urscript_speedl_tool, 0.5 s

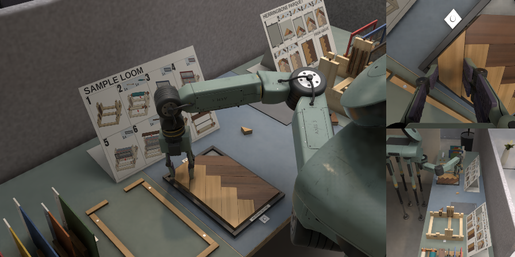R -31 816 843, 13 99 0, 99 -13 -4, 43. Base. Camera 1677, 0 62 79, 100 0 0

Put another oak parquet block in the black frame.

speedl(in_tool([0.000, 0.000, 0.001, 0.00, 0.00, 0.00]), a=5)
rq_move(131)
set_base([0.000, 0.000, 0.000])
